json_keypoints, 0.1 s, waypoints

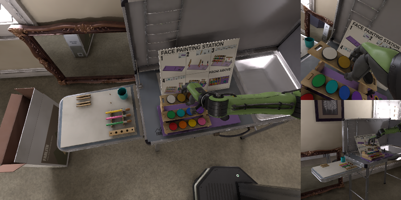R 432 -534 963, 21 -9 -97, 21 -97 14, 47, tips 15 15 124, 23 77 125, 6 78 125, -10 44 56. Base. Camera 582 -191 1691, 3 -41 -91, -100 -2 -2
{"arm": {"points": [406.5, -522.5, 1079.9, 424.5, -501.3, 958.4, 438.6, -566.5, 967.8], "thumb": [14.8, 15.0, 124.1], "index": [23.3, 77.4, 125.0], "middle": [5.8, 77.5, 124.8], "ring": [-10.1, 43.5, 55.8]}, "base": [0.0, 0.0, 0.000]}

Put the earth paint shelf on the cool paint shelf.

{"arm": {"points": [408.5, -523.0, 1078.7, 427.2, -508.3, 958.1, 438.3, -560.4, 965.4], "thumb": [15.9, 38.6, 119.2], "index": [22.4, 64.9, 123.1], "middle": [5.5, 65.9, 121.9], "ring": [-10.0, 42.6, 56.7]}, "base": [-7.6, 0.0, -0.005]}
